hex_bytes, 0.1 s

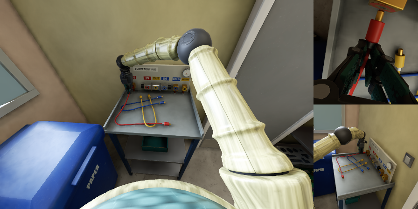R -219 464 718, 1 100 5, 100 -1 -7, 10. Base. Head -4 40. Camera 533, 0 65 76, 100 0 0

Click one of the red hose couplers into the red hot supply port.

82C80080D800800800FFF800800800800800
